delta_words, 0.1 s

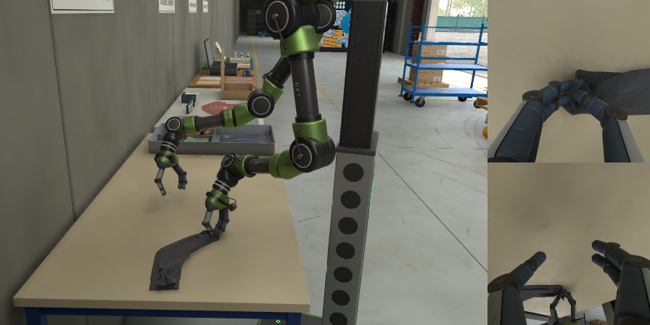R -266 654 1588, 18 97 -16, 67 0 74, 70, tips 0 -44 145, 12 43 146, -12 43 147. L -85 718 1363, -5 100 -4, -74 -7 -67, 0, tips 0 12 144, 12 -2 146, -12 -3 146. Base. Camera 1556, 1 32 95, 100 -2 0

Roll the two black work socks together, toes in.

R right 0 open 1t500500500i500500500m500500500 L up 1 tipright 1t500473485i500522487m500520488 B500500500
